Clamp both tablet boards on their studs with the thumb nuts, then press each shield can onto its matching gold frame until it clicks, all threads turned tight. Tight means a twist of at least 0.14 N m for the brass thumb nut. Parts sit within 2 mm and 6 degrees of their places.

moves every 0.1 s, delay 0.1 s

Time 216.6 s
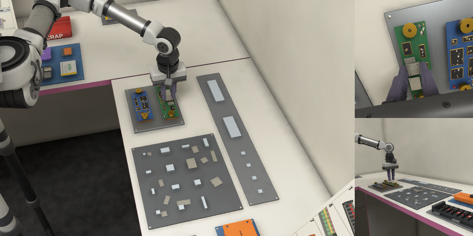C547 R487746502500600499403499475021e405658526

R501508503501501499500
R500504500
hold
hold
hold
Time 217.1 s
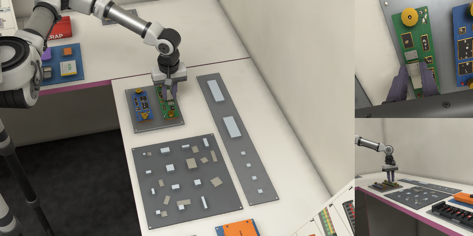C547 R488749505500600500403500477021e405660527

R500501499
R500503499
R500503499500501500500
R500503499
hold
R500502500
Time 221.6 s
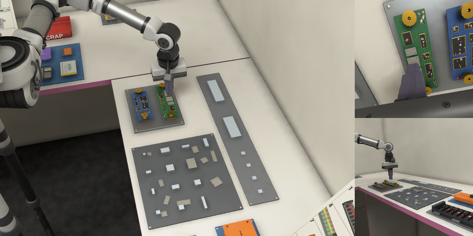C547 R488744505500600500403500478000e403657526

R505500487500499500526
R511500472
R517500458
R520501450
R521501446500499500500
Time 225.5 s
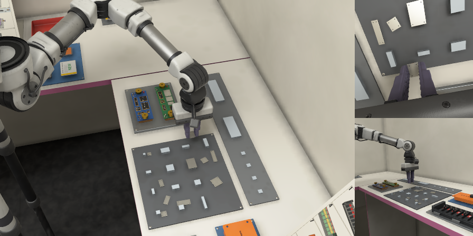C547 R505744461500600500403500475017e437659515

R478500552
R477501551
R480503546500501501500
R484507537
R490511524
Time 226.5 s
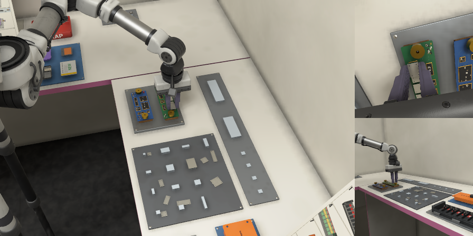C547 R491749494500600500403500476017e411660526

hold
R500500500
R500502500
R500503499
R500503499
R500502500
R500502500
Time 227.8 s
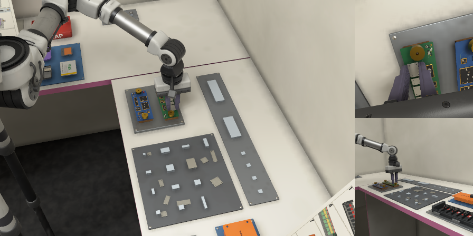C547 R491750494500600500403500477027e411661526

hold
hold
hold
R500497500
R500495500
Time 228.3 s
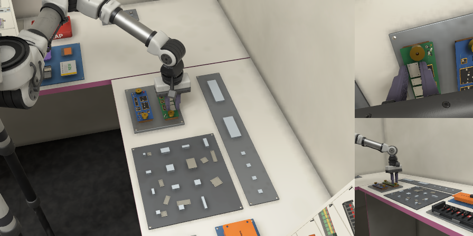C547 R490750493500600500403500477021e411661526

R500496501
R499498502
hold
R500500501
hold
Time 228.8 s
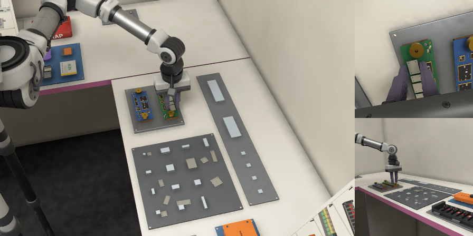C547 R490749494500600500403500477021e411660526

hold
R500500500500500500479
hold
hold
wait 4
R500502499
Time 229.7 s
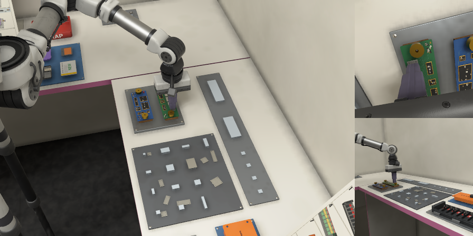C547 R490749494500600500403500477000e411660526

R500504499
R500507499
R500508500
R499511500
R499513500
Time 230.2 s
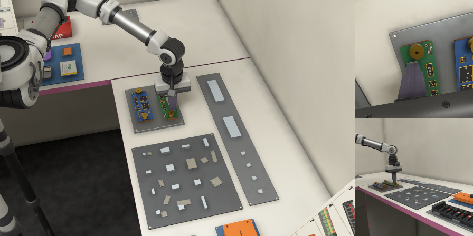C547 R490750494500600500403500477000e411660526

hold
hold
R499505500
R500497500
R500487500
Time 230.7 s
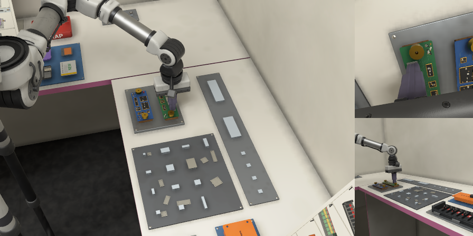C547 R490750494500600500403500477000e411661526

R500479500
R500484500
R501494500
hold
R500500500
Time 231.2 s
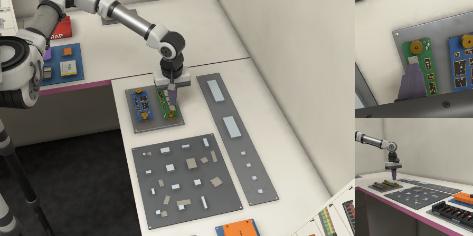C547 R490744494500600500403500477000e410657525

R500500498500500500540
R501500487500500500540
R503500473500500500540
R504500459500500500540
R505500450500501500540
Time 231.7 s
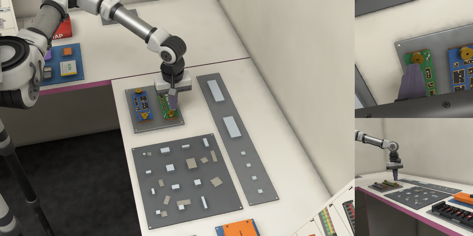C547 R491744487500600500403500477003e413657525

R505500446500501500536
R505501445500501500500
R505501445
R506500445500501500500
R505500445
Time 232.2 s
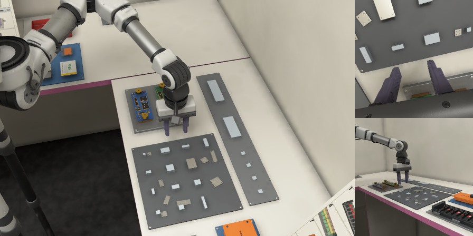C547 R494744458500600500402500479046e430657519

R505500445500501500500
R505500445
R506500446500501500500
R505500446
R505501445499501500500
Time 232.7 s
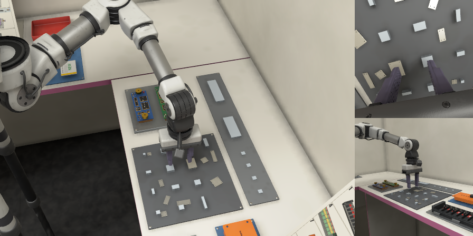C547 R497744430500600501402500480046e451658505

R506503446499501499500
R505506451
R503513467500501500500
R502519483
R501515495
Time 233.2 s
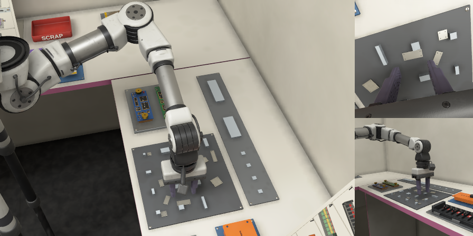C547 R499748406500600500402500482046e467662488

hold
hold
hold
R500504500
R499508500
R499509499
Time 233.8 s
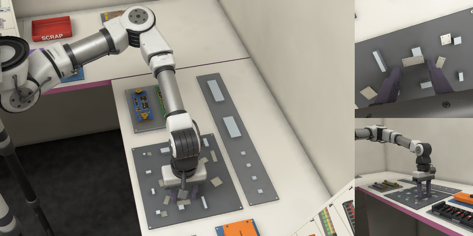C547 R499752406500600500402500482046e468665486

R500507499
R500504500
R500503500
hold
hold
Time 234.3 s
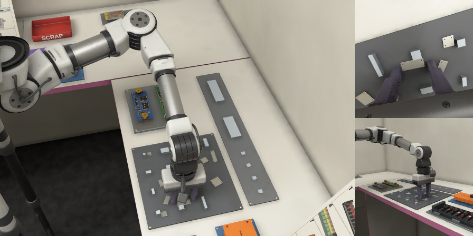C547 R499755406500600500402500482046e469666486

hold
R500500500500500500460
R500500500500500500460
R500500500500500500460
hold
R500500500500500500460
R500500500500500500490
R500497500500500500490
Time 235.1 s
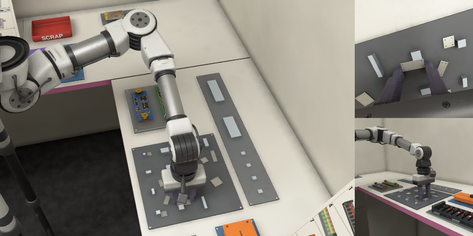C547 R499755406500600500402500482037e469666486

R500493500500500500490
R499484505500498500500
R498473512500495500500
R495473526500488500500
R491485541500481500500
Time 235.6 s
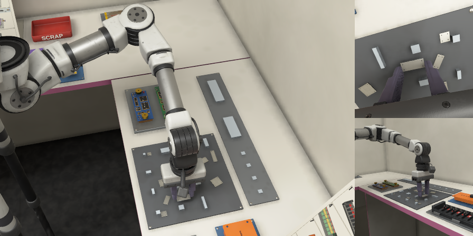C547 R498748408500600500402500479037e466662488

R489496552500477500500
R489500556500475500500e460494540
R489500556500475501500e459496536
R489500556500475501500e457495533
R489500556501475500500e456493529
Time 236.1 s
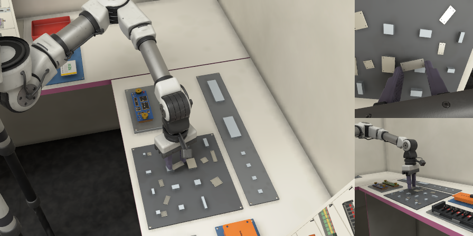C547 R493744433500600499418500442037e448657507

R488500556501475500500
R488500556500475500500
R489500556500475500500
R489501556500475500500
R489500555500475501500
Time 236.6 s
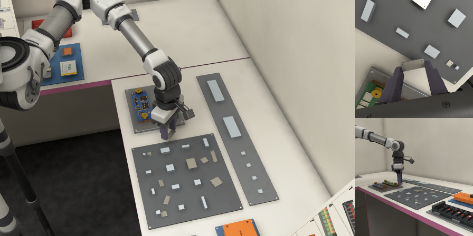C547 R487744466501600500456500410037e419653522

R489500555500475501500
R489500556501475500500
R489500556501475500500
R489500556501475500500
R490503550500478500500
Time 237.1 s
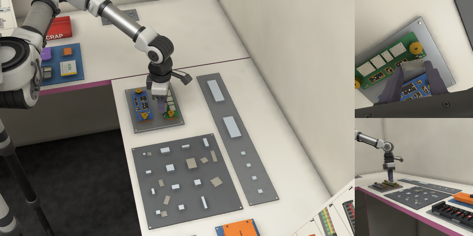C547 R481744492500600500496500400037e404652525

R492507540500482500500
R495510526500489500500
R498511512501495500500
R499509502
hold
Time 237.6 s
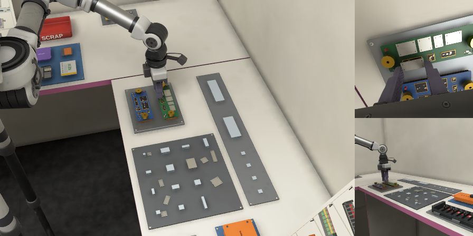C547 R478748510500600500524500403037e396654526

R500501500
hold
hold
R500502500
R501503500
R501504500
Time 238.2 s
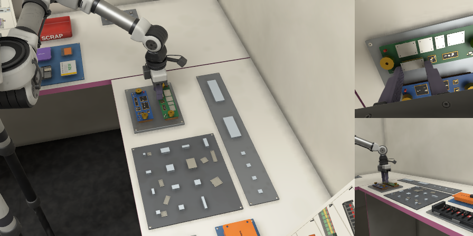C547 R478749510500600500523500403037e396655526

R500503500
hold
R500501500
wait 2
R500501500500500500510
R500501500500500500504
hold
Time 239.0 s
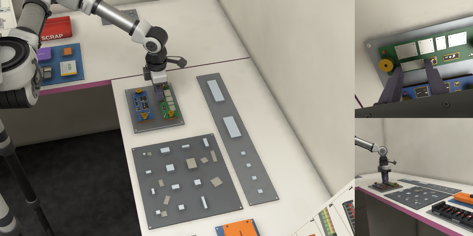C547 R478750510500600500523500403037e396655527

hold
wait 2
R500499500
R500496500
R502496500
R506497501
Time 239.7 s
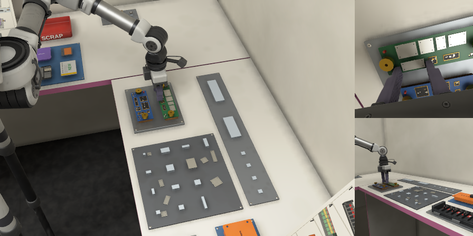C547 R478750510500600500523500403041e396655526

R507499501
R504500501
hold
hold
R502500501500500500460
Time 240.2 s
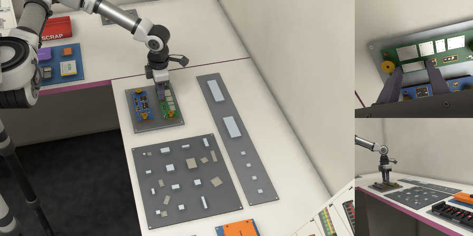C547 R479749510500600500524500403041e397655526

hold
hold
hold
hold
hold
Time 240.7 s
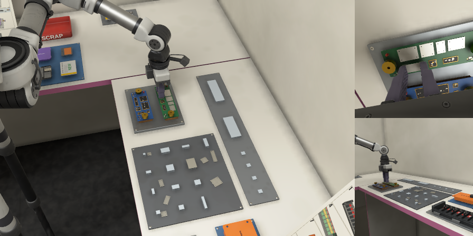C547 R480749510499600500524500403009e398655526

hold
hold
R500501500
R501502500
R501505500
R501507500
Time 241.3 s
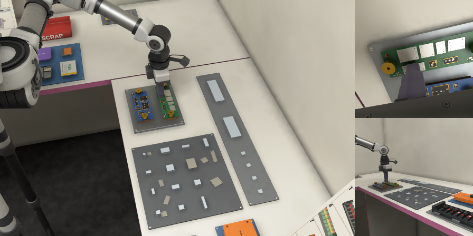C547 R480750510500600500524500403000e398655526

R500509500
R500512500
R499513500
hold
R500508500500500500500
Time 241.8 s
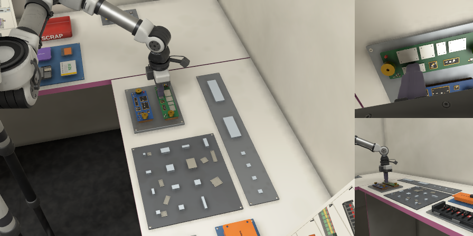C547 R480750510500600500524500403000e399656527

R500501500
R500492500
R500481500
R500480500
R500489500
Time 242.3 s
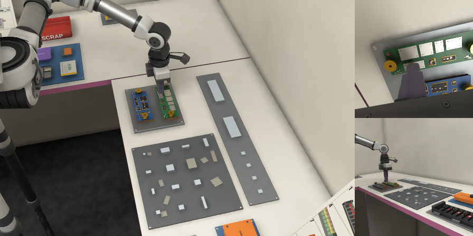C547 R480744510500600500524500403000e397652526

hold
hold
hold
R501500486500502500536
R502500471500504500500
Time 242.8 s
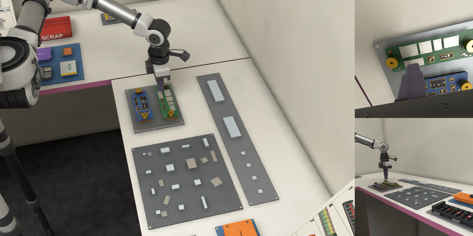C547 R480744510500600500524500403000e397652526

R504500456500507500500
R504500447500508500500
R504501443500508500500
R504501443500508500500e529502496
R504500443499508500500
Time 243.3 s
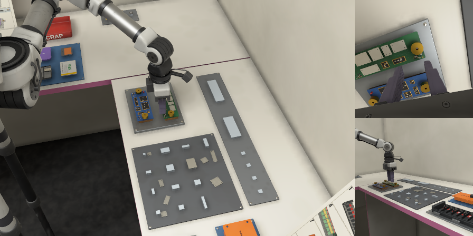C547 R482744482500600501510501400036e409650524

R503500443499509500500
R504500443500509500500
R504500443500508500500
R504500443500508500500
R504500443499508500500
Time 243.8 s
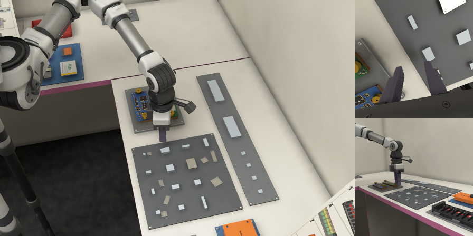C547 R484744452500600501494501400036e430652517

R504500443499508500500
R504500443500508500500
R504501443500509500500
R504501443500509500500
R504503445500508500500
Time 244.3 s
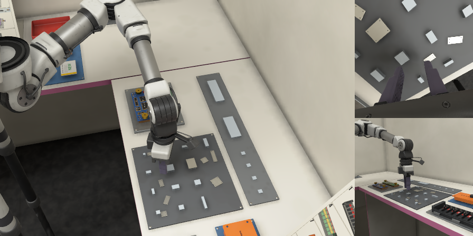C547 R486744425500600500481500402036e450654505

R504505449499507500500
R502513464499505500500
R501519481500503500500
R500514494
hold
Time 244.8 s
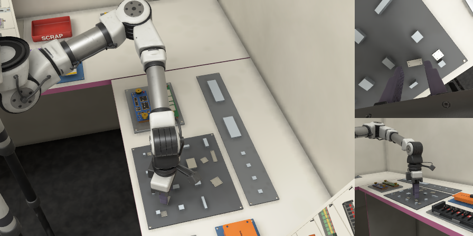C547 R487750406500600501471500404036e466659489

R500500500
hold
R500501500
R500505499
R500509499
R501509499
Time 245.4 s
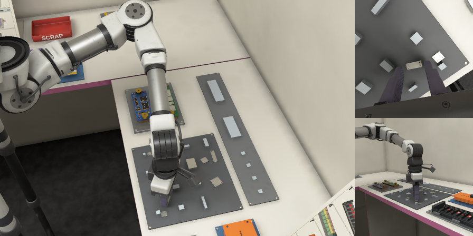C547 R487752406500600500471500404036e467661488

R501507500
R500504500
R500503501
hold
hold
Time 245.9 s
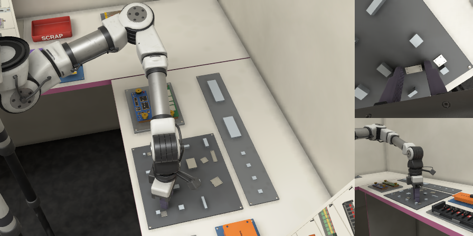C547 R487755406500600500471500404036e467662488

R500500500
hold
R500500500500500500464
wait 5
R500499500
R500495500
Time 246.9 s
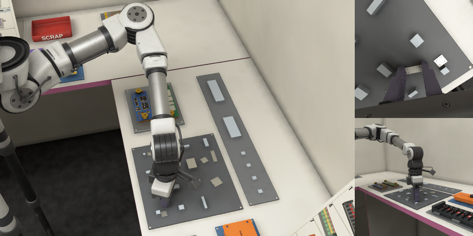C547 R487755406500600500471500404027e467662488

R500489501
R499479506500499500500
R499472515500497500500
R499478532500495500500
R498490546500492500500
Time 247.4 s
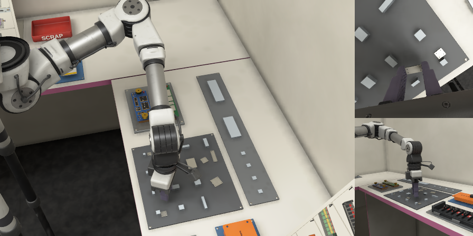C547 R487745410500600500474500403027e461656494

R497498553500491500500
R497500554500491500500
R498501555500491500500
R498501555500490500500
R498500554500490501500
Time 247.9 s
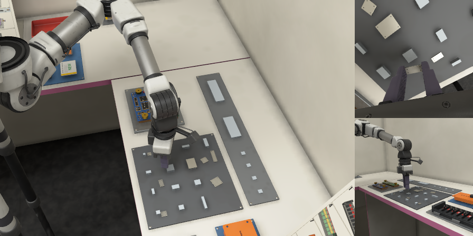C547 R486744438500600500490500401027e440652512

R498500554500491500500
R498500554501491500500
R497500554501491500500
R498500554500491500500
R498500555500490500500
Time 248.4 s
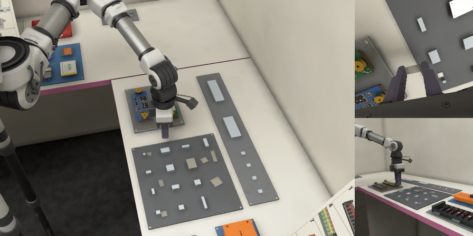C547 R485744463500600500505500400027e423651520

R498500554500490500500
R497501552501491500500
R498505544501493500500
R499509533500495500500
R500511518500497500500
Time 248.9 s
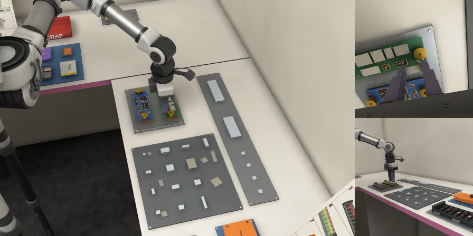C547 R484745492500600500522500402027e406652525

R500511506
hold
R500502499
hold
hold
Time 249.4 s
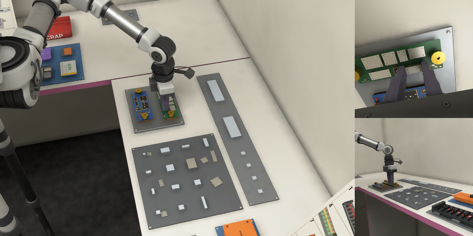C547 R484749495500600500524500403027e406654525

R500502500
R500503500
R500504500
R500503500
R500502500
R500501500
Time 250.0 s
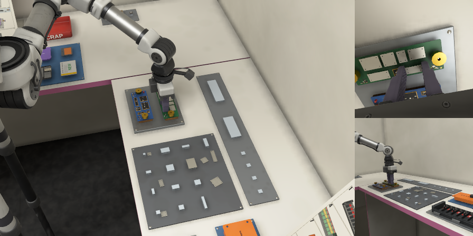C547 R484750495500600500524500403027e406654525

hold
hold
R500501500500500500510
R500501500500500500504
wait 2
R500499501
R500497501
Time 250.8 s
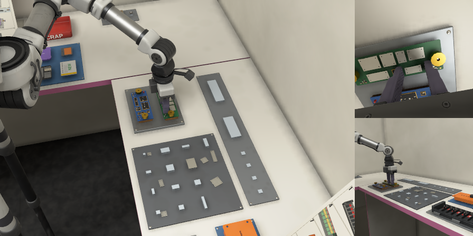C547 R484750495500600500524500403037e407654525

R500496500
R500497500
hold
hold
hold
hold
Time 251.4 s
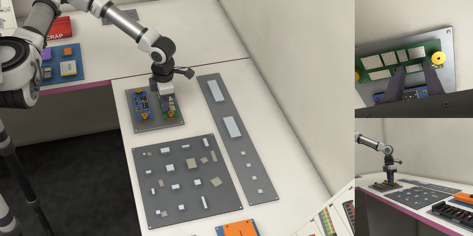C547 R484749495500600500524500403031e406654525

R500500500500500500469
hold
hold
hold
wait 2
R500501499
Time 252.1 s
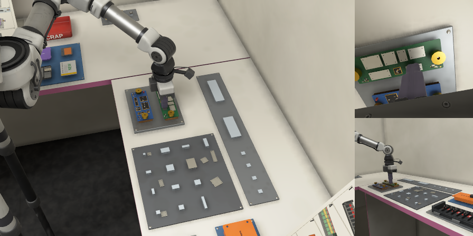C547 R484749495500600500524500403000e406654525

R500502499
R500504499
R500506500
R499509500
R499512500
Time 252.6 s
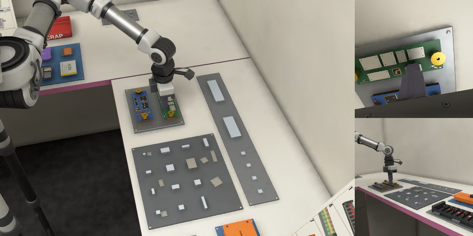C547 R484750495500600500524500403000e406654525

R499513499
hold
R499509499
R499500500
R500491500e496498500
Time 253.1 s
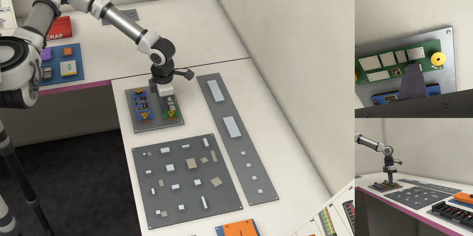C547 R484750495501600500524500403000e406654525

R500481500
R500480500
hold
R500498501
hold
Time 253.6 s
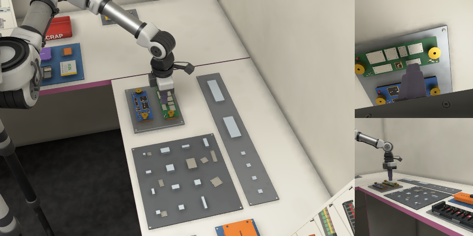C547 R483744495500600500524500403000e405651525

hold
R501500487500500500524
R501500472
R501500457
R502500450
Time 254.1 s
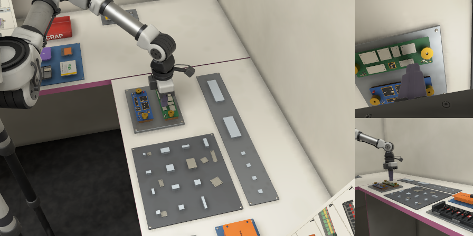C547 R484744487500600500524500403000e409651524

R502500446
R502501445
R501501445
R501500445
R502500445
